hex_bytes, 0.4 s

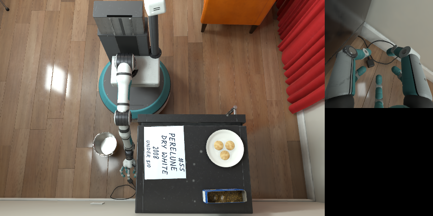R -254 2140 28, -3 60 -80, -94 25 22, 71, tips 0 -43 147, 41 -13 147, 25 35 146, -26 35 146, -41 -13 146. Camera 2324, 0 97 26, 100 0 0

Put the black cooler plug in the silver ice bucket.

67E87A9268008008008D1800800800800800800800800800800800800800800800
